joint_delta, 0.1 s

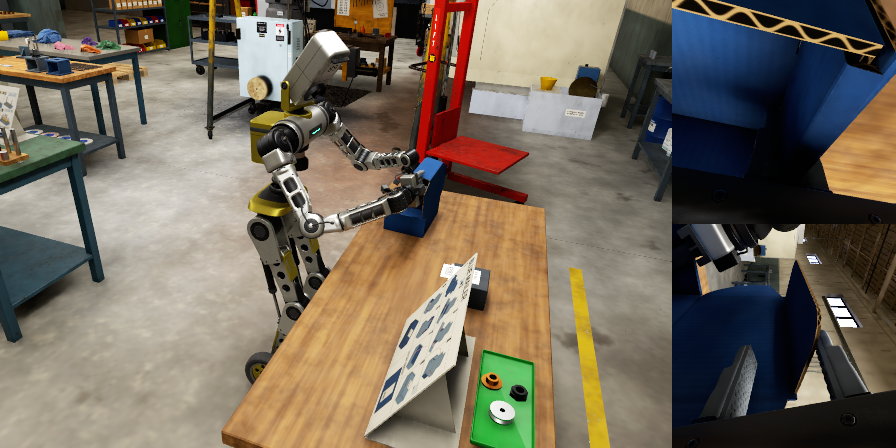R joints 35 17 -26 87 -73 55 9, 524 11 215, 20 98 4, -28 2 96, 50. L joints 30 30 -29 101 29 -88 -153, 524 217 29, 45 -3 -89, 7 100 0, 9. Torso joints 448. Base. Camera 766 -1634 887, -29 84 -47, 94 34 4

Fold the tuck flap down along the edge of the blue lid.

R496545506531520505610499 L498500499499499504499492 B500500500
